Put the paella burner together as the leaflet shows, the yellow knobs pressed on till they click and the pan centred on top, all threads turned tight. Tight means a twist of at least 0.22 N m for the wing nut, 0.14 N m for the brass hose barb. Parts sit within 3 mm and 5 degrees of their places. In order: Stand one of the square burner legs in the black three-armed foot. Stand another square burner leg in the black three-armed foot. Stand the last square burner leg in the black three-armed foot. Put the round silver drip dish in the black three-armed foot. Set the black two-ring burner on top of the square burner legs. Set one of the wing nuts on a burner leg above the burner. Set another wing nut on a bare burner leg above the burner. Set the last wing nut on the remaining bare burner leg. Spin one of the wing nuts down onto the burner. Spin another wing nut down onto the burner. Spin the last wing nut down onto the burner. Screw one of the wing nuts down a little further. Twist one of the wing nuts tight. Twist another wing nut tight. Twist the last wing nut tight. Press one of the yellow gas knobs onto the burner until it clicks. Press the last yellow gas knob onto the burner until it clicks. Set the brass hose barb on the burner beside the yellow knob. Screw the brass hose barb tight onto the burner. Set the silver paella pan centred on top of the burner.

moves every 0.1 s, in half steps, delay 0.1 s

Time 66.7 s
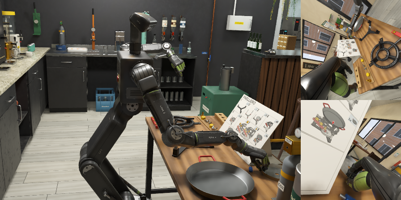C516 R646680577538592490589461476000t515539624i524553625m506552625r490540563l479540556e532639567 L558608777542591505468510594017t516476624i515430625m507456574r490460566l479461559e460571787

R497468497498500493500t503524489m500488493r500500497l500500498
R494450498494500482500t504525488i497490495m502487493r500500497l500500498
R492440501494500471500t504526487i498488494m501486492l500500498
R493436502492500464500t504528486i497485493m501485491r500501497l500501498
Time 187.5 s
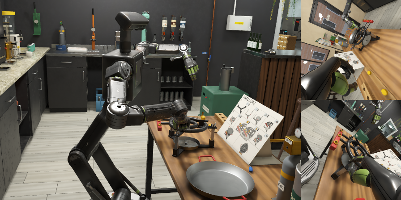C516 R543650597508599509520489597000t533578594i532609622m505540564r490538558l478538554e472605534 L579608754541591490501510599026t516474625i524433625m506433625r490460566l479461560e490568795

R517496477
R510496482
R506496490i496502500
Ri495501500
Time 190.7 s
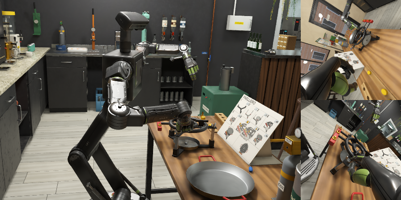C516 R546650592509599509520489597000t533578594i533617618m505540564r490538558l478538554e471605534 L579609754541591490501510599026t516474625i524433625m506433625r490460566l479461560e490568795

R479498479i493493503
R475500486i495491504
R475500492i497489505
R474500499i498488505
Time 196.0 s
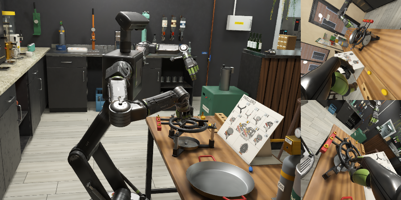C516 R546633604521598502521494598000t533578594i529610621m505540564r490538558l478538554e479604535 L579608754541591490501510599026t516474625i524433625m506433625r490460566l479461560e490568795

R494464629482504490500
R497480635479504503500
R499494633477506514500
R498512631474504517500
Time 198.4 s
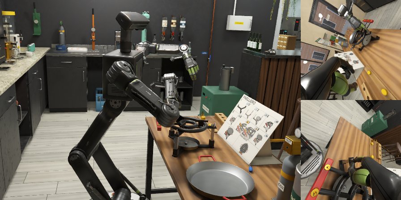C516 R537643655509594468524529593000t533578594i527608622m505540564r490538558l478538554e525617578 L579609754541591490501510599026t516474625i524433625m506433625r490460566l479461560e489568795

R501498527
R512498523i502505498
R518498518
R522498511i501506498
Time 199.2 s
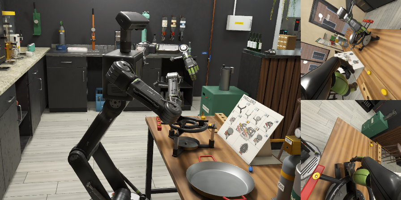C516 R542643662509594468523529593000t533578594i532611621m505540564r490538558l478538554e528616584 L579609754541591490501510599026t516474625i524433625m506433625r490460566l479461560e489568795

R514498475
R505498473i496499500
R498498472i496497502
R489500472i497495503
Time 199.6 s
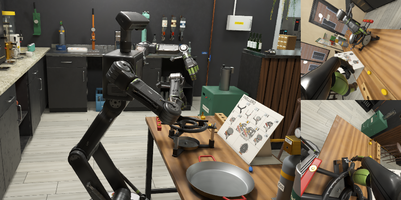C516 R546643658509594468523529593000t533578594i530616618m505540564r490538558l478538554e527616580 L579609754541591490501510599026t516474625i524433625m506433625r490460566l479461560e489568795

R483500474i497494503
R476500482i499495502
R474500488i500494503
R471500496i500493503
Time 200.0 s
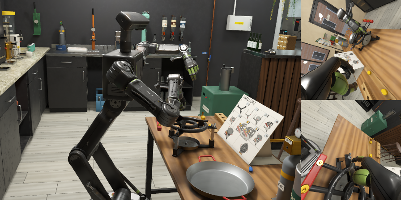C516 R542643653510594468524529593000t533578594i526614620m505540564r490538558l478538554e524616575 L579609754541591490501510599026t516474625i524433625m506433625r490460566l479461560e489568795

R470498504i501493503
R472498511i501493502
R476500519i502496501
R485500524i503498500
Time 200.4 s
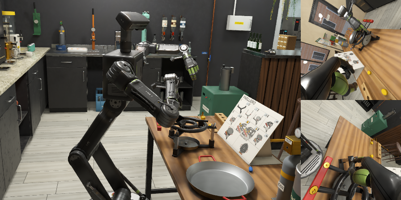C516 R538643653509594468525529593000t533578594i525607622m505540564r490538558l478538554e524617576 L579609754541591490501510599026t516474625i524433625m506433625r490460566l479461560e489568795

R492500525
R496498517i504501499
Ri504502499
Ri505504499
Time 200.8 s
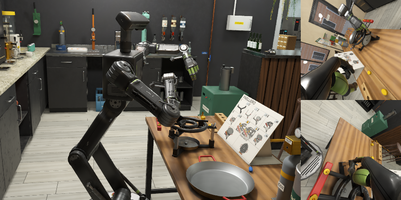C516 R536643658509594468524529593000t533578594i527602623m505540564r490538558l478538554e526618580 L579609754541591490501510599026t516474625i524433625m506433625r490460566l479461560e489568795

Ri504506498
Ri503506498
R501498508i502507498
R506498518i501507498
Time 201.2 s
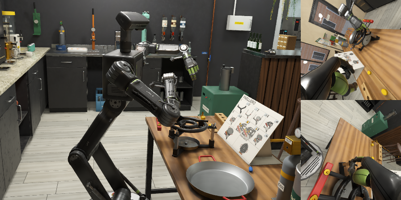C516 R536643658509594468524529593000t533578594i530604623m505540564r490538558l478538554e526618581 L579609754541591490501510599026t516474625i524433625m506433625r490460566l479461560e489568795

R511498520i501508498
R518498516i500509497
R523498507i500508497
R527498499i499506497
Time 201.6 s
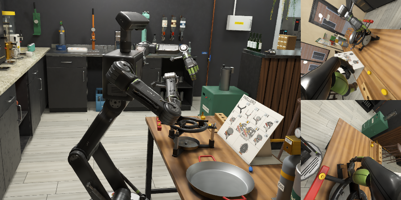C516 R539643662509594468523529593000t533578594i532610621m505540564r490538558l478538554e528617584 L579609754541591490501510599026t516474625i524433625m506433625r490460566l479461560e489568795

R523498491i498505498
R520500483i497501500
R514500478i498495502
R508498475
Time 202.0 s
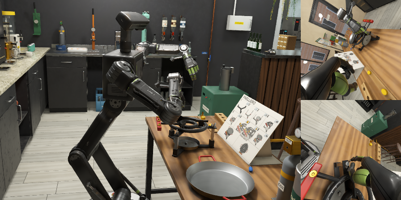C516 R544643660509594468524529593000t533578594i530617619m505540564r490538558l478538554e528616583 L579609754541591490501510599026t516474625i524433625m506433625r490460566l479461560e489568795

R499498473i499495502
R494498474
R486498477
R479498479i500499500
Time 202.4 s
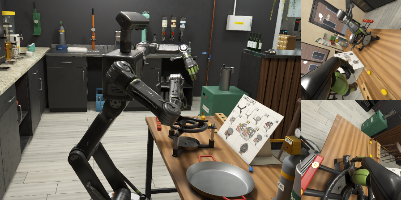C516 R545643655510594468524529593000t533578594i529611621m505540564r490538558l478538554e526616578 L579609754541591490501510599026t516474625i524433625m506433625r490460566l479461560e489568795

R475500486
R472500492
R473498501
R472498508
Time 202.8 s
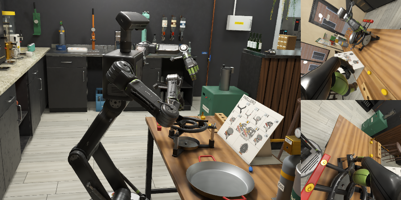C516 R540643652510594468524529593000t533578594i527610621m505540564r490538558l478538554e524617575 L579609754541591490501510599026t516474625i524433625m506433625r490460566l479461560e489568795

R476498516
R479498521i503500500
R486498525i504501500
R495500527
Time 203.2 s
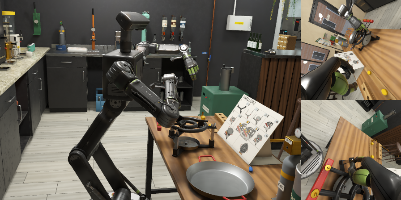C516 R536643656509594468524529593000t533578594i527607622m505540564r490538558l478538554e525618579 L579609754541591490501510599026t516474625i524433625m506433625r490460566l479461560e489568795

R506498526i503504499
R513498522
R518498516
R523498510i499504498
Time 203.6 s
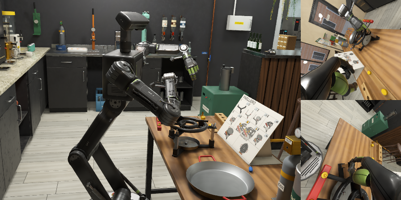C516 R537643660509594468524529593000t533578594i531607623m505540564r490538558l478538554e527618583 L579609754541591490501510599026t516474625i524433625m506433625r490460566l479461560e489568795

R526498501i499505498
R524498494
R523498486i498504498
R518498479i497502499
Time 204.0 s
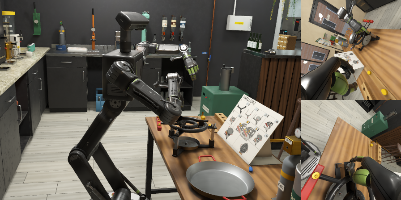C516 R543643661509594468523529593000t533578594i532612621m505540564r490538558l478538554e528616583 L579609754541591490501510599026t516474625i524433625m506433625r490460566l479461560e489568795

R511498475i496500500
R504498471i496499500
R495500472i496498501
R487500475i497498501
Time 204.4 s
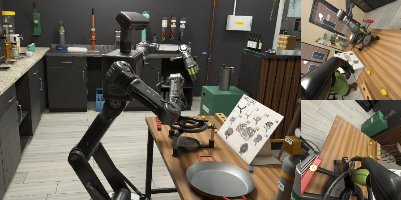C516 R546643656510594468523529593000t533578594i529616618m505540564r490538558l478538554e526616578 L579609754541591490501510599026t516474625i524433625m506433625r490460566l479461560e489568795

R487498484
R491498492i500495502
Ri500494503
Ri501494503
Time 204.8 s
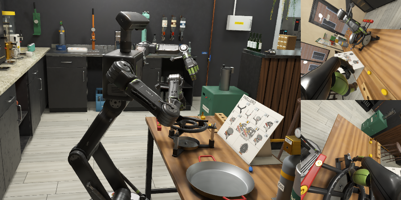C516 R544643654510594468524529593000t533578594i527617618m505540564r490538558l478538554e525616577 L579609754541591490501510599026t516474625i524433625m506433625r490460566l479461560e489568795

Ri501493503
R494500495i501491504
R485500490i501490504
R476500488i501491503
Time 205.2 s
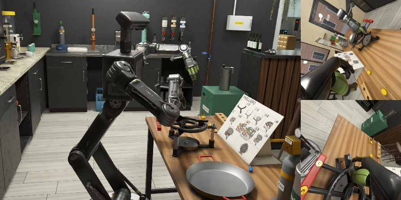C516 R543644654509594468524529593000t533578594i527611621m505540564r490538558l478538554e524616576 L579609754541591490501510599026t516474625i524433625m506433625r490460566l479461560e489568795

R472498492i502493502
R472498502
R475498510i502498501
R480498517
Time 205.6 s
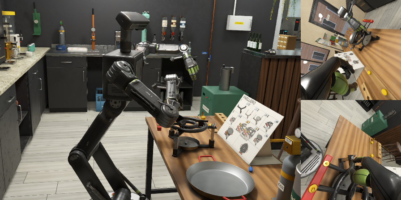C516 R539644653509594468524529593000t533578594i528602624m505540564r490538558l478538554e524617575 L579609754541591490501510599026t516474625i524433625m506433625r490460566l479461560e489568795

R486500522i501501500
R492500525i500506498
R500498524i500507497
R509498521
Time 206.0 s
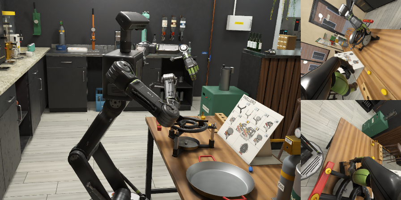C516 R536644657509594468524529593000t533578594i529604624m505540564r490538558l478538554e525618580 L579609754541591490501510599026t516474625i524433625m506433625r490460566l479461560e489568795

R514498517
R518498513
R522498505
R523498498
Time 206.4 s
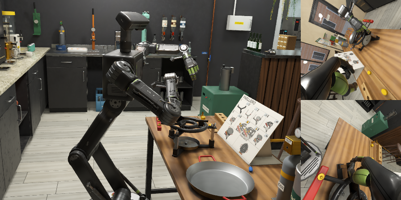C516 R539644662509594468524529593000t533578594i529609621m505540564r490538558l478538554e527618584 L579609754541591490501510599026t516474625i524433625m506433625r490460566l479461560e489568795

R523498491
R523498483i498501500
R518498476i497501500
R509498474
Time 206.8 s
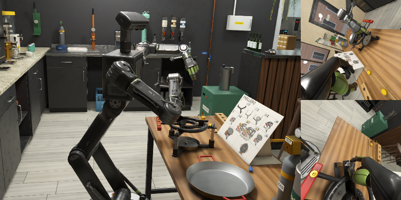C516 R545644660509594468523529593000t533578594i531611621m505540564r490538558l478538554e527616582 L579609754541591490501510599026t516474625i524433625m506433625r490460566l479461560e489568795

R501498472i497498501
R494500471i497497502
R485500474i498496502
R479500479
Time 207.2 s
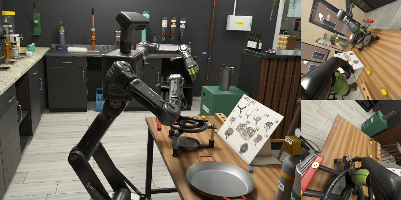C516 R545644655510594468524529593000t533578594i528614620m505540564r490538558l478538554e525616578 L579609754541591490501510599026t516474625i524433625m506433625r490460566l479461560e489568795

R475500486
R478494495i501495502
R493482499i501495502
R505470504
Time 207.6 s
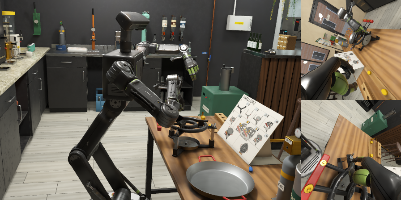C516 R541644653509594468524529593000t533578594i526612621m505540564r490538558l478538554e524617575 L579609754541591490501510599026t516474625i524433625m506433625r490460566l479461560e489568795

R515460510i502497500
R517458514i502501499
R517462514
R511474509i500503499
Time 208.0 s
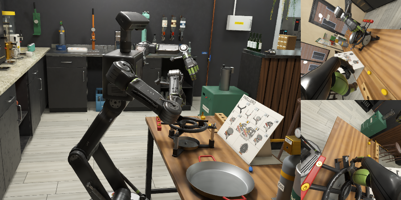C516 R544635655509594468524529593000t533578594i529608622m505540564r490538558l478538554e529612580 L579609754541591490501510599026t516474625i524433625m506433625r490460566l479461560e489568795

hold
Ri500501500
R498498496
hold
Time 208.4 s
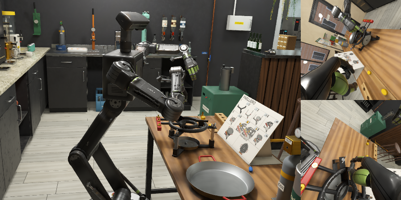C516 R545633656509594468524529593000t533578594i529610621m505540564r490538558l478538554e530611580 L579609754541591490501510599026t516474625i524433625m506433625r490460566l479461560e489568795

R498508499
R499528502
R497542500
R494544498
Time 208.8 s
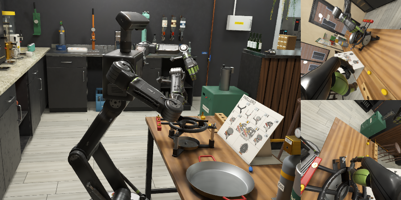C516 R546636656509594468524529593000t533578594i529610621m505540564r490538558l478538554e529612580 L579609754541591490501510599026t516474625i524433625m506433625r490460566l479461560e489568795

R492534493
R492518485
R487502481
R480498480
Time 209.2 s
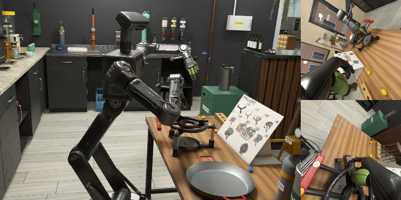C516 R545644655509594468524529593000t533578594i529610621m505540564r490538558l478538554e526616578 L579609754541591490501510599026t516474625i524433625m506433625r490460566l479461560e489568795

R475498486
R473498495
R473498503
R472498511
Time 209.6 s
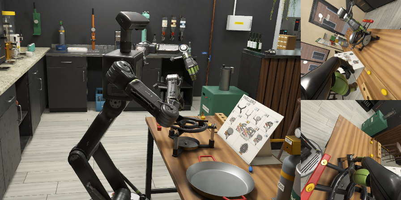C516 R541643652510594468524529593000t533578594i528610621m505540564r490538558l478538554e524617575 L579609754541591490501510599026t516474625i524433625m506433625r490460566l479461560e489568795

R477498517
R480498523i503500499
R488498526500498500500i504502499
R498498527
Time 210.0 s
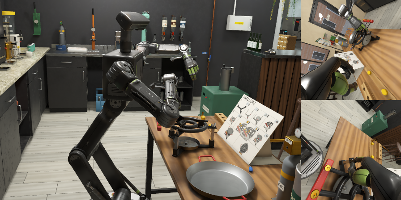C516 R536644656509594468524529593000t533578594i527606622m505540564r490538558l478538554e525618580 L579609754541591490501510599026t516474625i524433625m506433625r490460566l479461560e489567795

R508498525
R516498522i502506498
R521498515
R523498507i500506498
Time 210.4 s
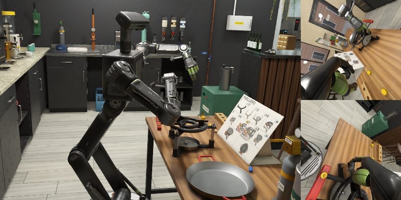C516 R538644661509594468524529593000t533578594i531607622m505540564r490538558l478538554e527618584 L579609754541591490501510599026t516474625i524433625m506433625r490460566l479461560e489568795

R525498498i499505498
R526498491
R522498484i498503499
R515498476i497500500
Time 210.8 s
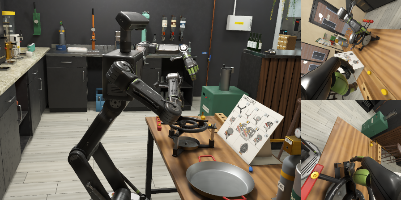C516 R543644661510594468523529593000t533578594i532613620m505540564r490538558l478538554e528617584 L579609754541591490501510599026t516474625i524433625m506433625r490460566l479461560e489568795

R508498472i496499500
R499498470i497498501
R491500474i499496502
R486500477i500496502
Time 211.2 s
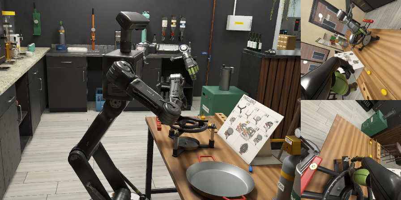C516 R546643656510594468524529593000t533578594i528614619m505540564r490538558l478538554e526616579 L579609754541591490501510599026t516474625i524433625m506433625r490460566l479461560e489568795

R480498483
R475498489
R478494495
R493484499
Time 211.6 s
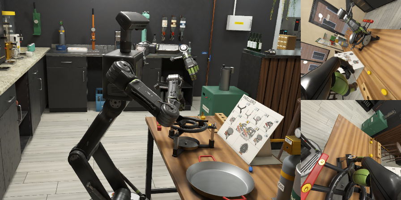C516 R542644653510594468524529593000t533578594i528610621m505540564r490538558l478538554e524616576 L579609754541591490501510599026t516474625i524433625m506433625r490460566l479461560e489568795

R507470504
R515460510
R518458513
R515464513
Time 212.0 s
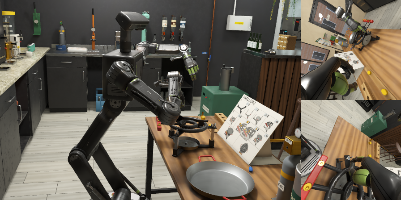C516 R543638654510594468524529593000t533578594i528610621m505540564r490538558l478538554e527614577 L579609754541591490501510599026t516474625i524433625m506433625r490460566l479461560e489568795

R511474509
R503486503
hold
hold
